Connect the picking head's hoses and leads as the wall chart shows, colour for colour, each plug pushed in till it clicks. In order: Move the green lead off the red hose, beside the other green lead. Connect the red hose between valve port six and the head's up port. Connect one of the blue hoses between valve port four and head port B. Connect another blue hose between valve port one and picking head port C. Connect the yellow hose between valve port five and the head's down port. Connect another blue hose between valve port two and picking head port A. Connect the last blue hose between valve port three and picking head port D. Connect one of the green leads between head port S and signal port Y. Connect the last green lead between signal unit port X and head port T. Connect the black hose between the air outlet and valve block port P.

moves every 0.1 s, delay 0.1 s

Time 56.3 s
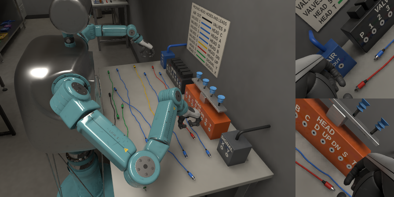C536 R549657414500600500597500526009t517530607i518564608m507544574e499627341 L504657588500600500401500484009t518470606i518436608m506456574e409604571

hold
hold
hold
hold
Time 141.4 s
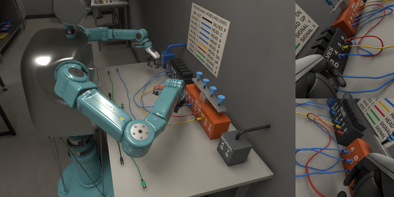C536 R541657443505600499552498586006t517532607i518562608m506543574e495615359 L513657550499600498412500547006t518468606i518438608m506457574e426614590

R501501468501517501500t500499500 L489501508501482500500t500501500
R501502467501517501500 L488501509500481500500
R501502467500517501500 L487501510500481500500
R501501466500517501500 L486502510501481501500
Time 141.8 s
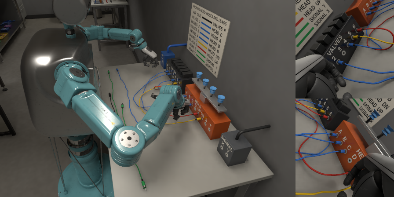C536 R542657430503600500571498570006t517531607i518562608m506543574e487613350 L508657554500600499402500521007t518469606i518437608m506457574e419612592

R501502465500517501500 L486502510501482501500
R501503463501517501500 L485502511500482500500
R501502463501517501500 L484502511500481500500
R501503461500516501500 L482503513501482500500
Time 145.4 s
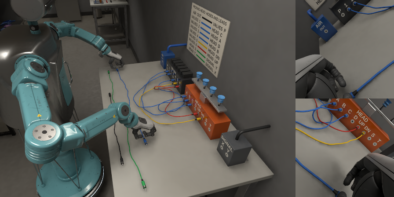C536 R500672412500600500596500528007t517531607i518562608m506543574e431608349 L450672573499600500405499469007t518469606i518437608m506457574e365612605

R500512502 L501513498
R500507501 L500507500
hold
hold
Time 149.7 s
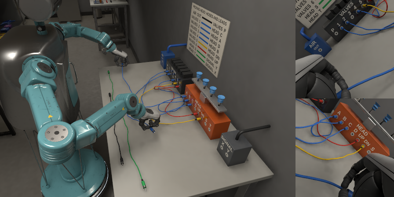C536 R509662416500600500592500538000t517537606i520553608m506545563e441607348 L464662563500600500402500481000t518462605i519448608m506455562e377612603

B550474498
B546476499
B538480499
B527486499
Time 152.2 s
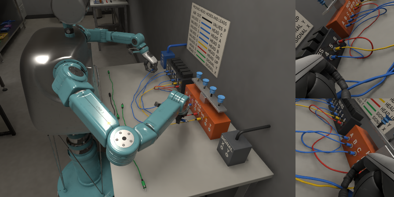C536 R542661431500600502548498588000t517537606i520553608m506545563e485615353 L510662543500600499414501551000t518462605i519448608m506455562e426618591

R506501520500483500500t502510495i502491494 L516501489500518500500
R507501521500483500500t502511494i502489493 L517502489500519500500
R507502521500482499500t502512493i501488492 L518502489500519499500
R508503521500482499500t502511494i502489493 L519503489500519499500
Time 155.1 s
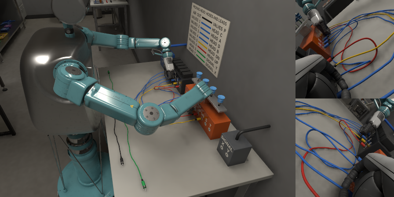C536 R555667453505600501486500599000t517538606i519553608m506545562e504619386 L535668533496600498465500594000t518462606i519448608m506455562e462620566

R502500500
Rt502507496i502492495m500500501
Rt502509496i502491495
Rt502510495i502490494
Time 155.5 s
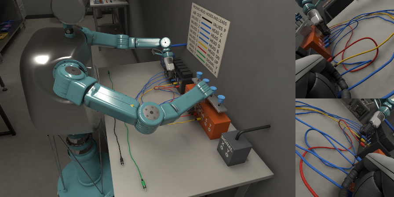C536 R555667454505600501486500599000t517538606i519553608m506545562e504619387 L535668533496600498465500594000t518462606i519448608m506455562e462620566

Rt500506497i499494496m500500499 L502500500
R501500501 L502499500
Rt501507496i502493495
R503500500t501509496i502491495m500500501 L503499501
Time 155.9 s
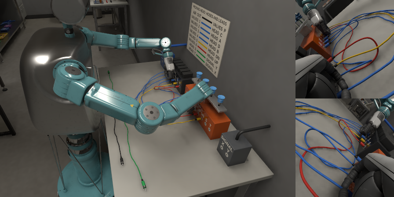C536 R555667454505600501486500599000t517538606i519553608m506545562e504619387 L535668533496600498465500594000t518462606i519448608m506455562e462620566

R504500500t502510495i502490494 L504499501
R504500501t501511494i501489493 L505498501
R506500501t502513493i503488492 L506499502
R509500501 L508499503
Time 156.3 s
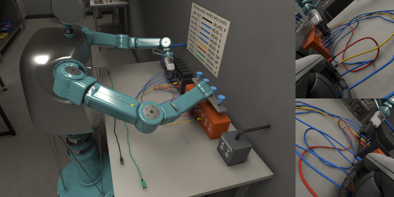C536 R556667454505600501486500599000t518538606i519552608m506545563e504619388 L536667533496600498465500594000t518462606i519448608m506455562e463620565

R511500502 L510499503
R512500502 L511499504
R510500501
L507499503
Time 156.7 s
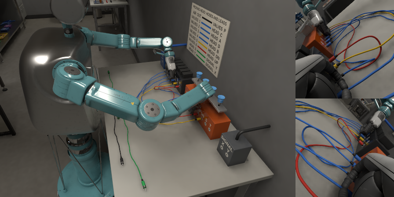C536 R557667454504600501485500599000t519538606i519552608m506545563e505618390 L537667534496600498466500594000t519462606i519447608m506455562e465619563

hold
hold
R503500500 L503500502
R499500500 L500500500t500487493
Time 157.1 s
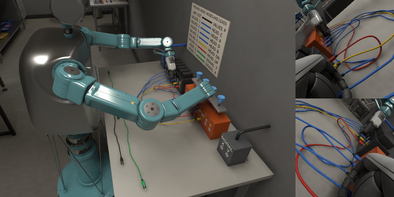C536 R558667454505600501485500599000t519538606i519553608m506545563e505618391 L538667534496600498466500594000t519462606i519447608m506455562e465618563

R498500500t500510495i502491494m500500502 L499500500t500490495i502509494m500500502
R498501500t499504498i500499497m500499505 L498500500t499496498i500502497m500501504
R494501499t499499500i499504499m500497508 L495500499t499501500i500496499m500501509e495499507
R489500498m500499509 L490500498t499501501m500501506
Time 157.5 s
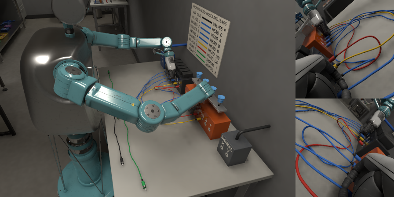C536 R557667454505600501486500599000t518538606i519554608m506544566e505619389 L537667534496600499465500594000t518462606i519446608m506456565e464619564

R485497497t500495501i499506500m500500506 L485498496t500504501i499494500
R484493496i500504500m500501504 L483494496m500500502
R485484495500501500500t500496500i499504500 L485483496499498500500t500504500i499496500m500500502
R486477493500504501500i500502500 L486476496499496500500m500500502
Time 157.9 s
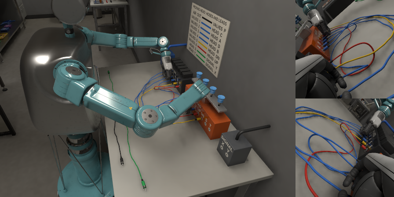C536 R551665453505600501486500599002t517534607i518560608m506543574e503619383 L531665532496600499465500594002t517465606i518440608m507457571e459620570

R489479488500510501500 L487479497500491500500i500499500m500500502
R492488484501515501500 L489487498500486500500i500499500m500500502
R493494483501518501500e487494472 L491494498500484500500
R494496483501518501500 L492496498500484500500
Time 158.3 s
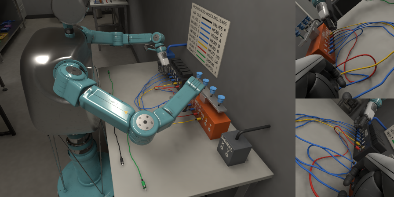C536 R547658447505600500502499600004t517533606i518561608m506543574e499617373 L526658531497600498451500587004t517467606i518439608m507457573e453619576

R494497483501518501500 L491498498500484500500
R494499483501518501500t501499500i500501500 L492499498500483500500t501501500
R495500484500518501500 L493500498500483500500
R495500483500518501500t500499500 L492500498500483500500t500501500
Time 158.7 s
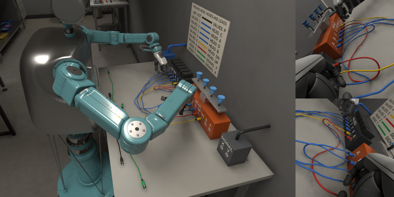C536 R544657440504600500529499596005t518533606i518562608m506543574e493615363 L523657530498600498432500573005t518467606i518438608m507457574e446619581

R495501483501518501500 L492500498500483500500
R495501483501518501500 L492500498501484500500
R495501483500518501500 L492501498501484500500
R495501483500518501500t500499500 L493502498500483500500t500501500i500499500e493499505
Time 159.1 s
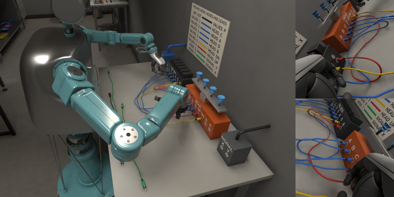C536 R542657433502600500553499585006t518532606i518562608m506543574e488614355 L519657529499600498416500555005t518468606i518438608m507457574e442619584

R495501483501518500500 L492502498500483500500
R495501482501518500500 L492501498501483500500
R495501481500518501500 L491502497501483500500
R494502480500518501500i499501500 L490502497501484500500t500501500
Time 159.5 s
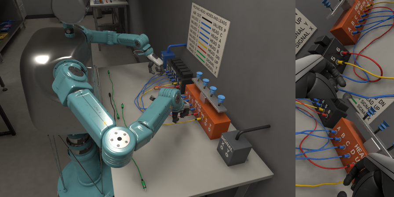C536 R540657426502600501573498568006t518531606i518562608m506543574e482612349 L516657528499600499405500532007t518469606i518437608m507457574e440619585

R494502479500519501500 L489503497500484500500
R493503477500519501500 L488502497500483500500
R493503474500518501500 L486503496501483500500
R492504472501517501500t500499500 L484504495501484500500i500499500
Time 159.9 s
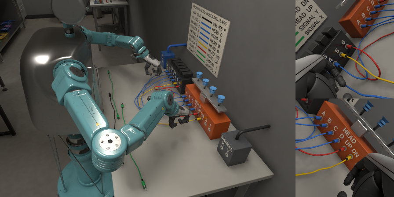C536 R537659416501600500589499546007t518531606i518563608m506543574e477610344 L511658527500600499400500508007t518469606i518437608m507457574e439622584

R491505471501513501500 L482504495500488500500
R492505473500509501500 L483505496500492500500
R495503483 L489503497501496500500
R498502494
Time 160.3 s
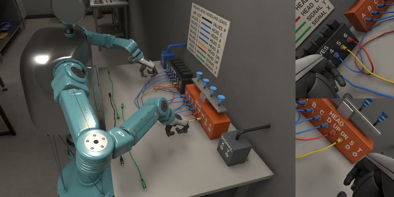C536 R534660405500600501595500530008t518531606i518563608m506543574e469604338 L504660525501600499400500493008t518469606i518436608m507457574e438625583

R500501500500500500500 L500500500500500500500
hold
hold
B497498500
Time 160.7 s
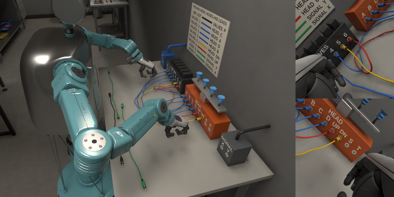C536 R534661405500600501595500530008t518531606i518563608m506543574e468604338 L504660525501600499400501492008t518469606i518436608m507457574e438625583

B491492500
R499500499 L499500499 B481484501
B472475501
B464468501
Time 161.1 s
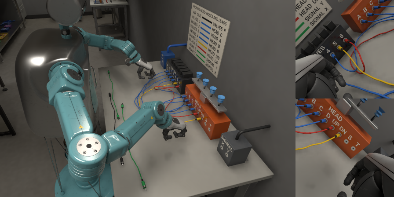C536 R530661399500600501595500530008t518531606i518563608m506543574e465604334 L500661520500600499400500492008t518469606i518436608m507457574e434625579

B459462502
B455459502
B454458502
B455459502
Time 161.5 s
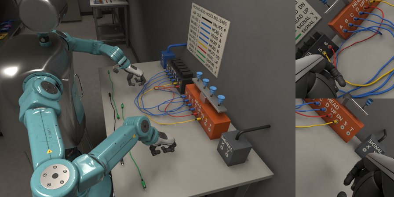C536 R516661379500600501595500531008t518531606i518563608m506543574e452604314 L485660499501600499400500492008t518469606i518436608m507457574e421625559

B458462502
B463467502
B470473501
B478480501
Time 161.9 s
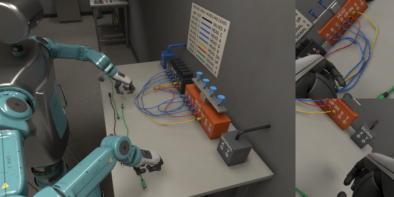C536 R503661359500600501595500531008t518531606i518563608m506543574e439604294 L471660479501600500400501491008t518469606i518436608m507457574e406625539

B487489500
hold
hold
hold
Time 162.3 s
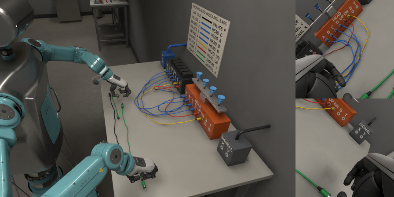C536 R499661354500600501595500531008t518531606i518563608m506543574e434604286 L468660474501600500400501491008t518469606i518436608m507457574e401625531

hold
hold
hold
hold
R499508505 L500508496
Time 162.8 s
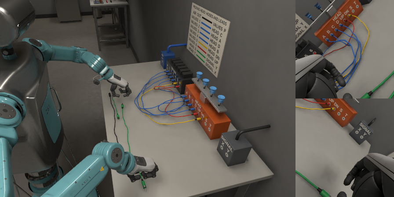C536 R500661355500600501595500531008t518531606i518563608m506543574e434604287 L468660475501600499400501491008t518469606i518436608m507457574e401625532

R498516509 L501516492
R498523512499500500500 L501524489500499500500t500499500i500501500
R499526512 L501526489500499500500
R499525510 L501526491
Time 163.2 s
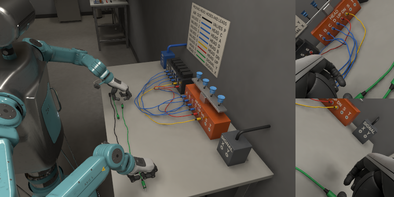C536 R499666358500600501595500531008t518531606i518563608m506543574e436607289 L468666472500600499400500490008t518469606i518436608m507457574e402629529

R499522507 L501522493
R499517504 L500517496
R499513502 L500512498500500500500
R500507500 L500507500
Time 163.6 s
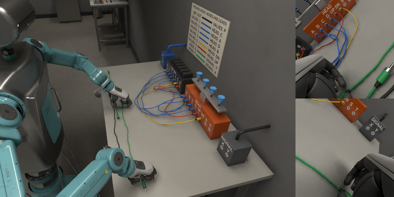C536 R499676361500600500595500531008t518531606i518563608m506543574e438613291 L469676469500600500400500490007t518469606i518437608m507457574e401634526

hold
hold
Rt500502500i500498500 Lt500498500i500503500
Rt500504500i500495500 Lt500496500i500505500
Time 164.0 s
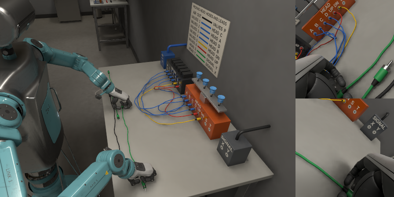C536 R499677361500600500595500531007t518531606i518563607m506543574e438614291 L469677469500600500401500490007t518469606i518437608m507457574e401634526

Rt500504500
Rt500504500i501495500 Lt500497500i501505500
Ri501495500 Lt500498500i501505500
Lt500498500
